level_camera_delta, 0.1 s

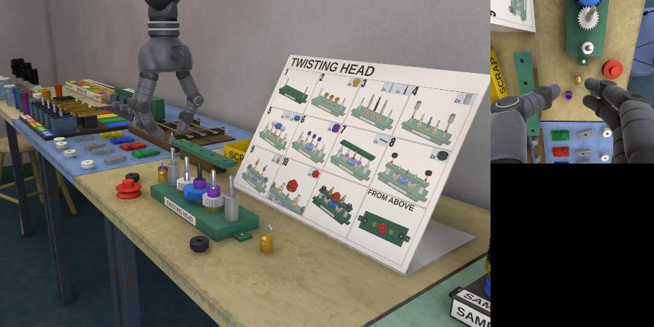R -155 213 890, 1 100 -2, -83 0 -56, 35, tips 0 -30 176, 15 28 178, -15 28 178. Base. Camera 334, 0 31 95, 100 0 0

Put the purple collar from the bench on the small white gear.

R483526537501496500499t500500500i500500500m500500500 B500500500
